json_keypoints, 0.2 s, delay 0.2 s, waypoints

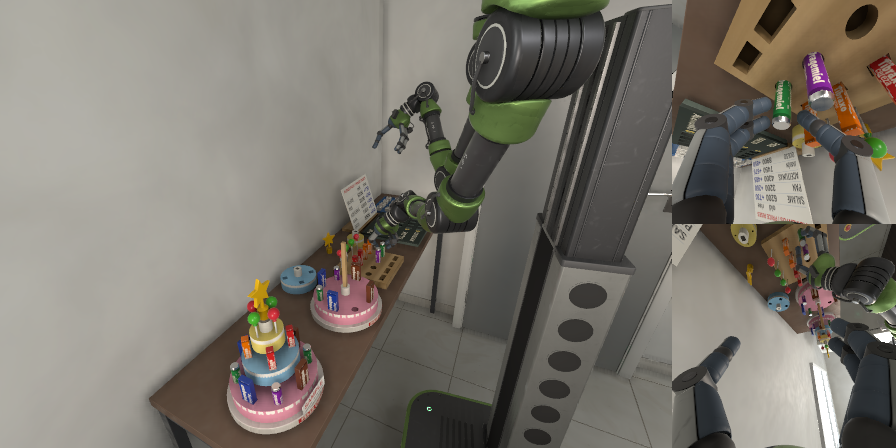R 409 -439 1262, 31 53 -79, -87 50 0, 100, tips 0 -59 146, 12 58 147, -12 58 147. L 395 -316 899, 21 -37 -91, 87 49 0, 28, tips 0 23 145, 12 -22 147, -12 -22 146. Base. Camera 172 773 1514, 32 -85 -42, -94 -34 -5
{"right": {"points": [372.5, -503.5, 1356.6, 461.1, -469.2, 1262.0, 357.4, -409.5, 1262.2], "thumb": [0.0, -58.9, 145.7], "index": [11.5, 57.9, 146.7], "middle": [-11.5, 57.9, 146.7]}, "left": {"points": [370.7, -272.0, 1008.0, 416.5, -304.5, 899.2, 374.3, -328.0, 899.2], "thumb": [0.0, 23.1, 144.9], "index": [11.5, -22.1, 146.6], "middle": [-11.5, -22.4, 146.3]}, "base": [0.0, 0.0, 0.000]}

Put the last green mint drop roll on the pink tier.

{"right": {"points": [372.4, -503.3, 1356.8, 461.6, -469.6, 1262.3, 357.6, -409.4, 1262.1], "thumb": [0.0, -59.5, 145.7], "index": [11.5, 57.5, 147.0], "middle": [-11.5, 57.6, 147.0]}, "left": {"points": [370.5, -272.8, 1007.7, 412.6, -306.5, 898.7, 377.8, -326.2, 898.7], "thumb": [0.0, 19.1, 144.9], "index": [11.5, -17.1, 146.5], "middle": [-11.5, -18.4, 146.3]}, "base": [-0.4, 0.2, 0.000]}
